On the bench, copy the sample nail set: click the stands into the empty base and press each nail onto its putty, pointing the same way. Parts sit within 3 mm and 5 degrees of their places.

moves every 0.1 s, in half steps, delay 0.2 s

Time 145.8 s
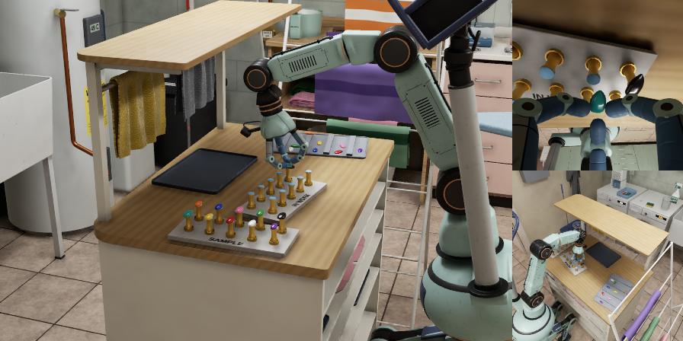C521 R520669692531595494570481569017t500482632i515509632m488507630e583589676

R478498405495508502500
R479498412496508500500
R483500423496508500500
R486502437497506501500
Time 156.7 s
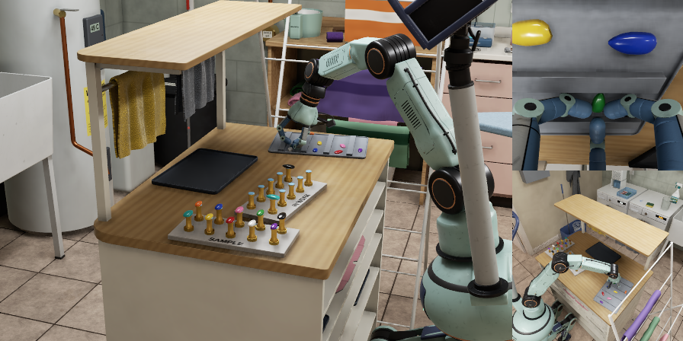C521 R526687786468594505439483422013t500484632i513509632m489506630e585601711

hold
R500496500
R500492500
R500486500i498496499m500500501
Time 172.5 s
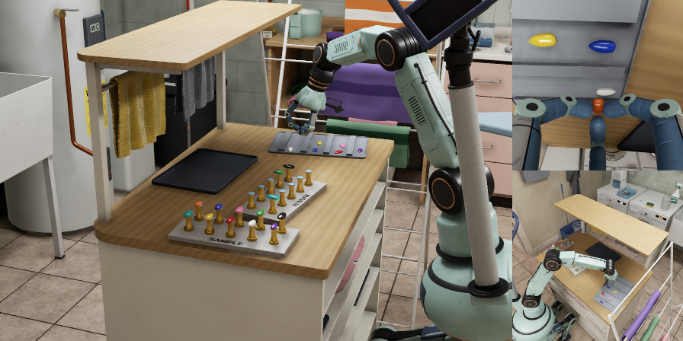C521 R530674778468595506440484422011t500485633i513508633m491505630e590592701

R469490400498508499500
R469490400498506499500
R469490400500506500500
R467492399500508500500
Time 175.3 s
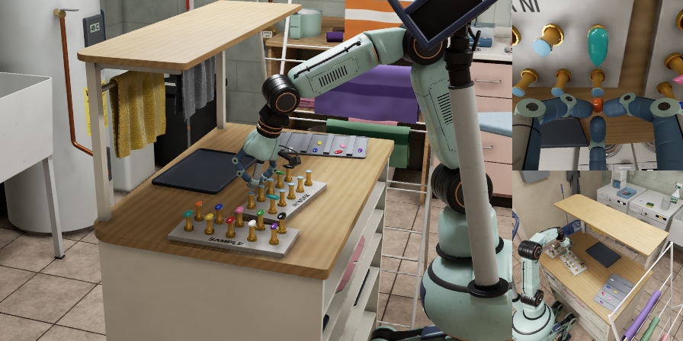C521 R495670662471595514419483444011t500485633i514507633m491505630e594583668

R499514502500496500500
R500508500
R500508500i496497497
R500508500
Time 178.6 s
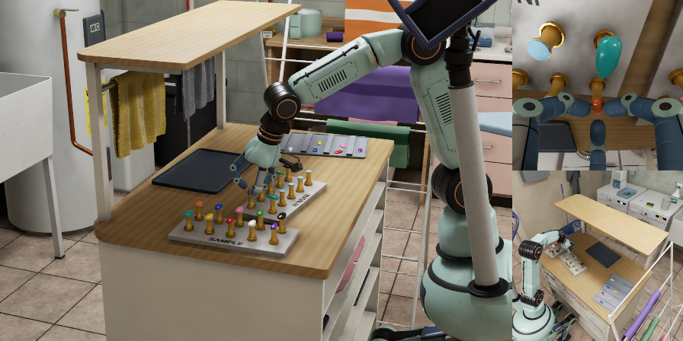C521 R495674662469595511425483436018t500483633i515508633m485509632e593583668

Rt500502498i496497496m502499498
Rt500503497i494496495m504498497
Rt500504497i496496496
Rt500505497i496495497m503498498
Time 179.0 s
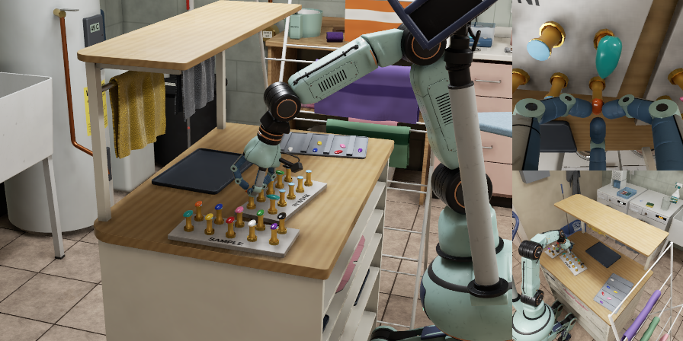C521 R495674662469595511425483436012t500484633i511508632m489506631e593583668

hold
Ri498494498
R500498500t500505497
R500494500
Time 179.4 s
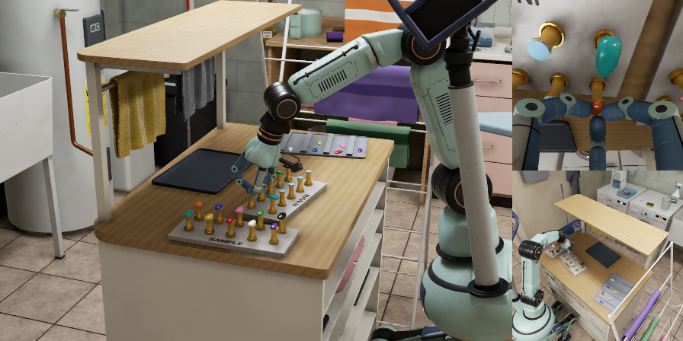C521 R495674662469595511425483436009t500485633i509509632m492504629e593583668

R500488500
R500482500i499493498
R500480500500502500500
R500480500500510500500
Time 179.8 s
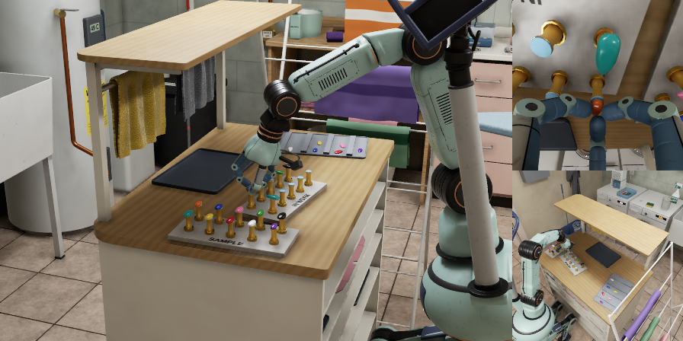C521 R495673662469595511425483436008t500485633i510509632m493504629e594583668

R500486500502516501500
R500496500502518501500
R500500500500514500500
hold
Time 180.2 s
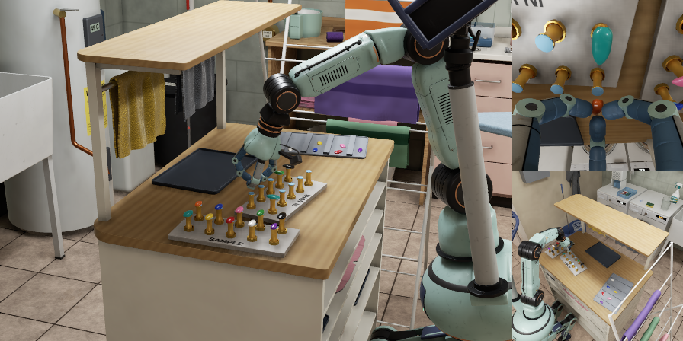C521 R495669662470594513421483441009t500485633i511508633m493504629e595583668

R500500500500502500500
hold
hold
R502510501501510498500
R502518501501520498500
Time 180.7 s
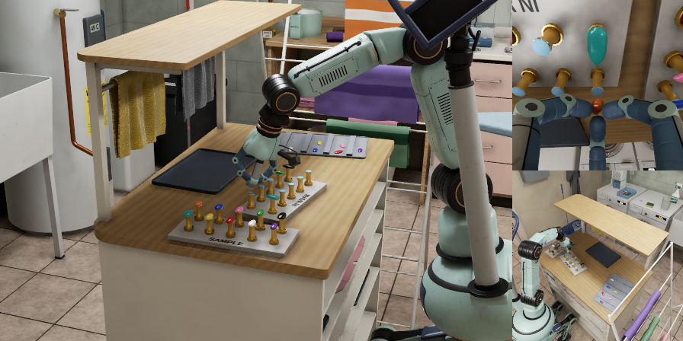C521 R495669662471594515417483446009t500485633i511508633m493504629e594583668

R500520500500520500500
R502516501500514500500
R502512501500508500500
R500510500
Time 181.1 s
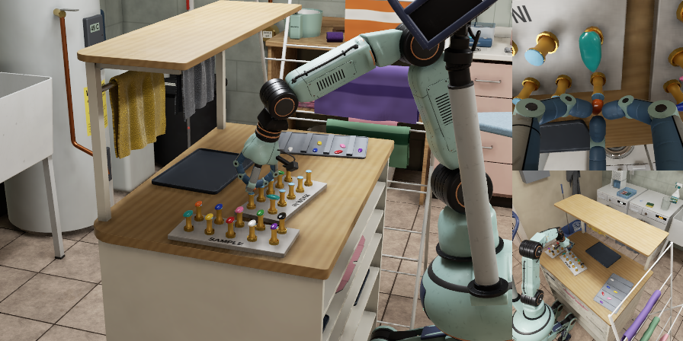C521 R495672662473595519412484456009t500485633i511508633m493504629e592584668

R500508500
R500506500
R500504500
hold
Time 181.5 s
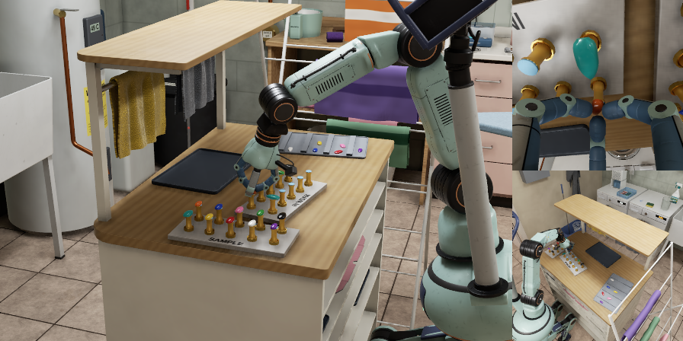C521 R496674662474595520410484459009t500485633i511508633m493504629e591584667

hold
Rt500502499i499496498
Rt500500501i499500500
Rt500498500i502501500m498501500
Rt500496500i504502500m496502500
Ri505502500m495503501
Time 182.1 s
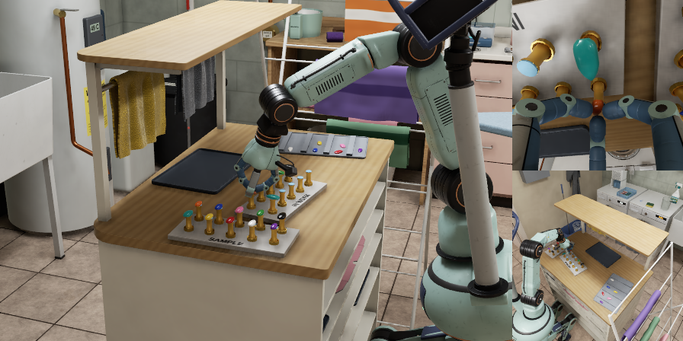C521 R496675663474595520410484459009t500485632i511509633m493504629e591584667

Rt500498500
hold
Ri501500500m498501502
R500496500i501499500m497501502
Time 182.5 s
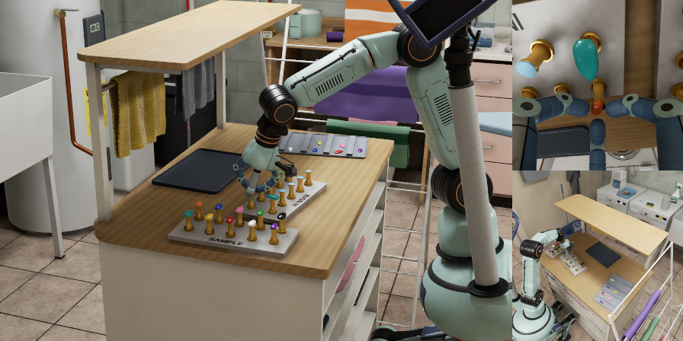C521 R496675662474595520410484459018t500481633i515511633m488507630e591584667

R500490500m497502502
R500482500
R500478500
R500482500
R500492500
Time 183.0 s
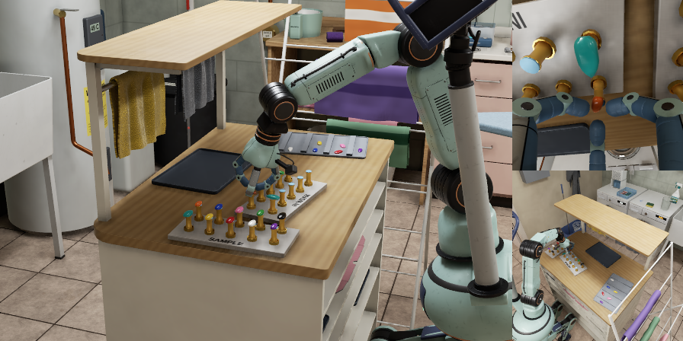C521 R496673662474595520410484459020t500481633i516510633m485509632e591584667

R500498500
hold
hold
R500508500500516500500
R499516502500528500500
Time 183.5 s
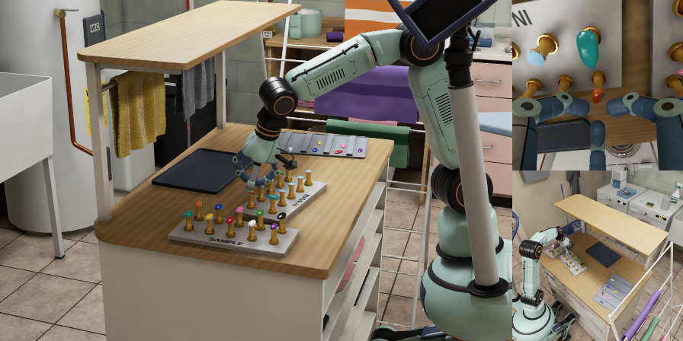C521 R496670662474595519410484459021t500481633i516510633m485509632e592584667

R497520501500524500500
R500518500500516500500
hold
hold
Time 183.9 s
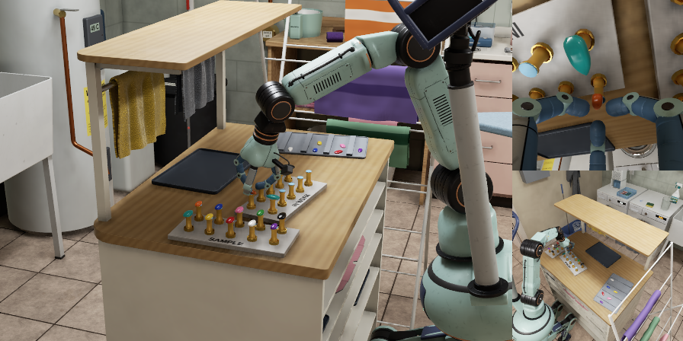C521 R495673663477595523405484472021t500481633i516510633m485509632e589585667

R500500500
hold
Rt500505500i495497500m504498501
hold
Rt500505500i495497499m504498500
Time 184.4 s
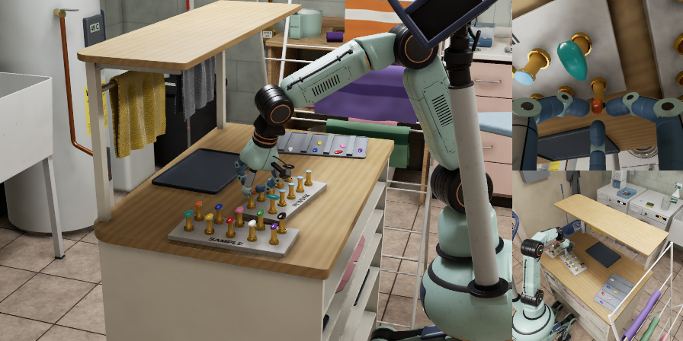C521 R496675663478595524405484475021t500481633i516510633m485509632e588585666

Rt500500499i499499498m501499499
Rt500502498i497498497m502498498
Rt500503497i495497496m503498497
Rt500504498m504498498
Ri496496497
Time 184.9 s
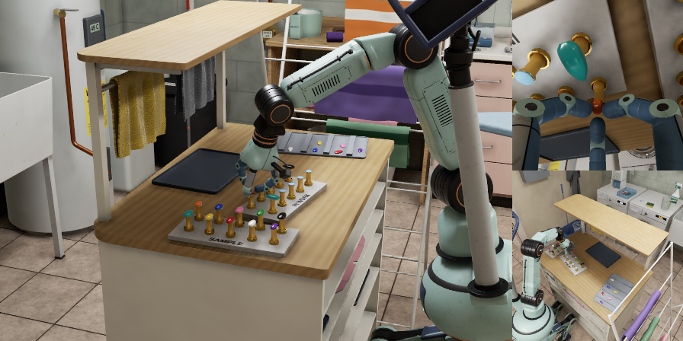C521 R496675663478595524405484475012t500484633i512508632m489506632e589585666

Ri498496499m501500500
Rt500502499i501496500m498501501
Rm498501501
R500494500
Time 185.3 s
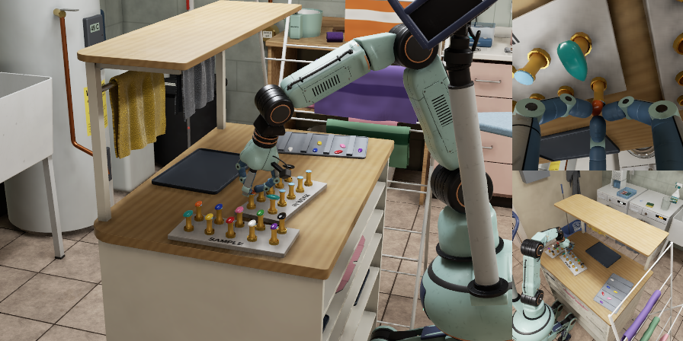C521 R496675663478595524405484475009t500485633i510509632m492505630e588585666

R500490500
R500486500
R500482500500498500500
R500482500500488500500
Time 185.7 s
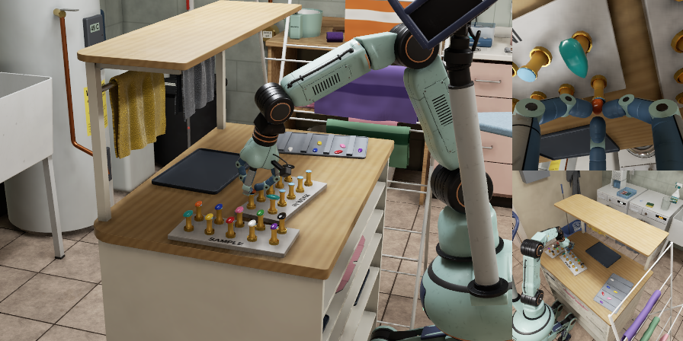C521 R496673663478595524405484475011t500485633i512508633m490506631e589585667

R500486500500478500500
R500490500500472500500
R498492499500470500500
R498496499500472500500
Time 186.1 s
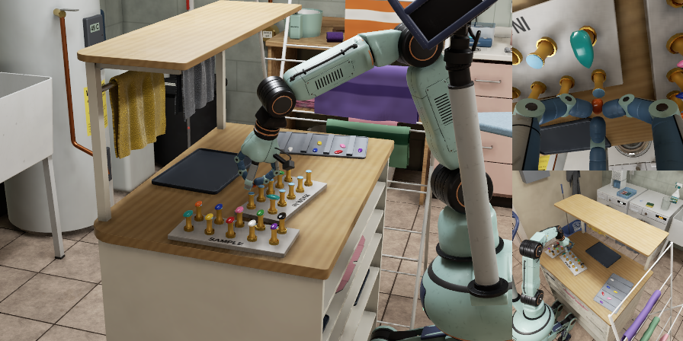C521 R496670663475595521408484464011t500485633i512508633m490506631e591584667

R498502499500476500500
R500502500500486500500
hold
hold
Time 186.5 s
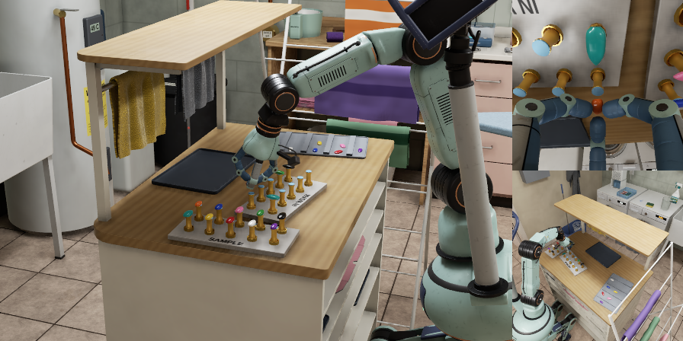C521 R495669662472595516417484447011t500485633i512508633m490506631e594583668

hold
R500510500500504500500
R501520498499508502500
R501522498499510502500
R500516500500508500500
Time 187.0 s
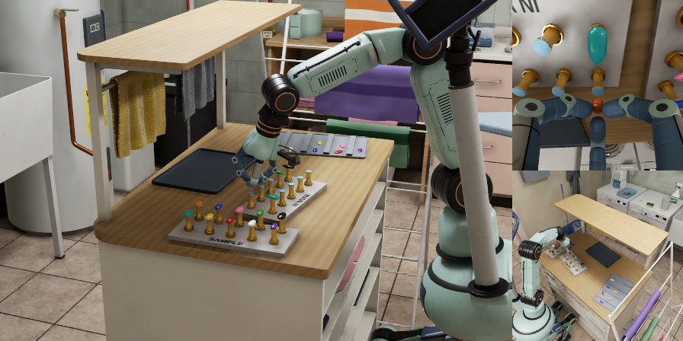C521 R495670662472595516417484447011t500485633i512508633m490506631e593583668

R500514500
R500510500
R502508501
R502506501
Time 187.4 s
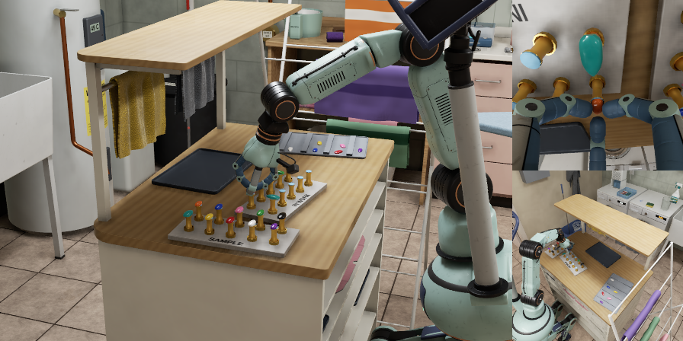C521 R495674662472594517414483452011t500485633i512508633m490506631e592584668

R500504500
Rt500503499i498495498
Rt500503498i497495497m501499499
Ri497494497
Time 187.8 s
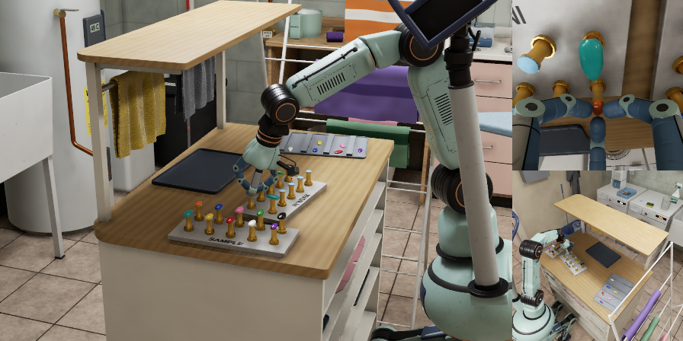C521 R495675662472594517414483452011t500485632i512508633m491505630e592584668

Ri497496497
Rt500501499i499498499
Rt500499500i501501500m498501501
Rt500496500i503502500m496503501
hold
Rt500498500
Ri502500500m497501500
R500494500m497501501
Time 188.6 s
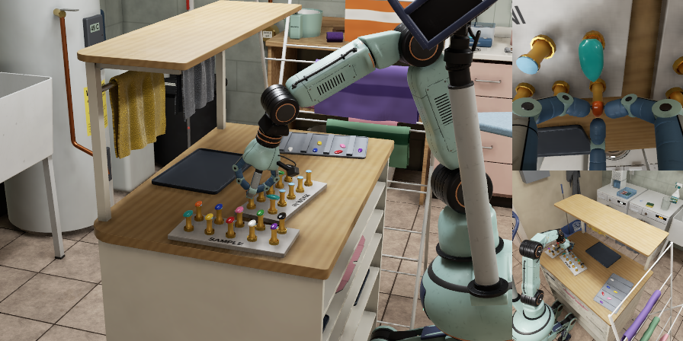C521 R495675662472594517414483452017t500482632i514510633m488507631e592584668

R500486500
R500478500
R500478500m499501501
R500488500
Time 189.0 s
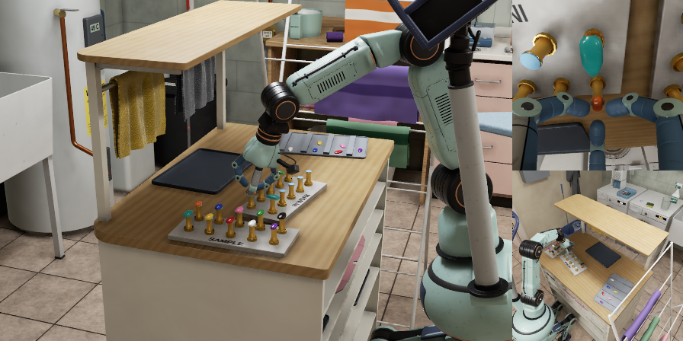C521 R495673662472594517414483452020t500482632i516510633m485508632e592584668

R500496500
hold
hold
R499502502491500490500t500505500i496497500m504498500
R499502502485500478500
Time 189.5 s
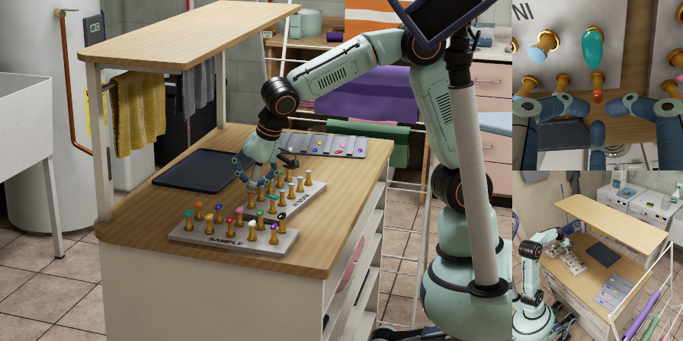C521 R495671662472594517414483452020t500482632i516510633m484509632e593583668

R497504501482500475500i496497500m504497500
R498504499484500478500t500504500i496497500m504497500
R500510500490500487500t500500499i498499499m501499499
R500514500t500502498i495497497m504498497
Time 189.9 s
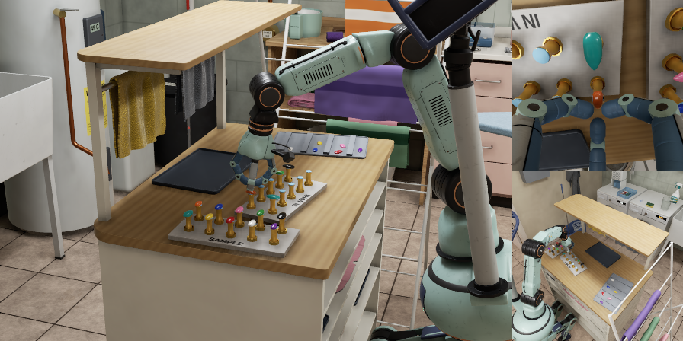C521 R496671662484598509412490453012t500486632i512507633m488507632e588585668

R501514498t500500499i498499499m501499499
R500512500t500502499i496498498m504498498
R500510500t500504499i495497497m505497497
R500510500m506497497
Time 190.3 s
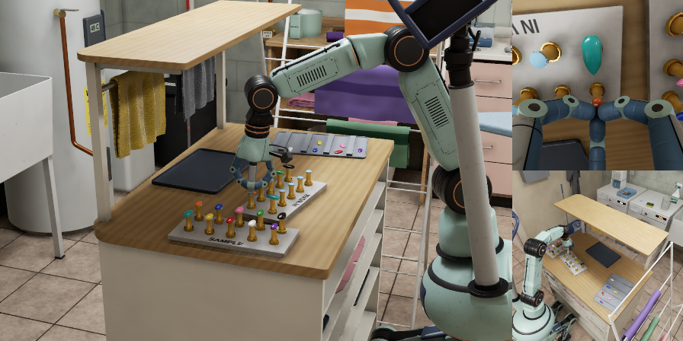C521 R496674662490599504412493453005t500488631i508505631m491505631e584587668

R500508500t500498502i501501502m499501502
R500508500t500500501i498499500m502500500
Rt500501500i496498498m504498498
R500508500501500498500t500502500
hold
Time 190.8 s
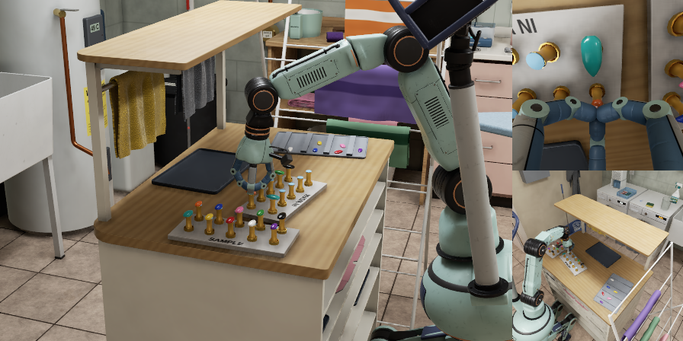C521 R496675662490599504412493453001t500491630i506503630m493504631e584587668

hold
R500502500t500501500i497498499
R500494500m503499498
R500484500t500501500m503499498
R500478500t500499502i503502502m498502502
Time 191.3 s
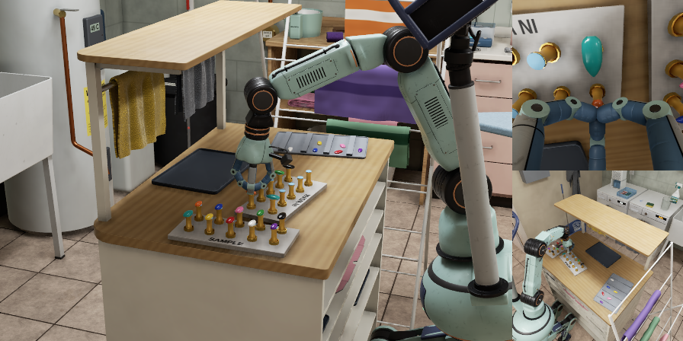C521 R496675662491599505412494453000t500491630i506504630m493503630e584587668

R500484500
Rt500499502
hold
hold
